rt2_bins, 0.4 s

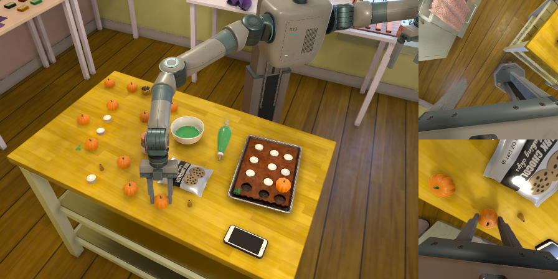R 605 -792 42, 25 -8 -97, 31 95 0, 55. L 429 323 323, 0 0 -100, 0 -100 0, 128. Base. Camera 1334 -868 1075, -67 24 -71, 32 95 2

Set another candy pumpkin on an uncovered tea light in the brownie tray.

0 129 190 157 127 128 170 149 128 128 128 128 128 128 0 128 128 128
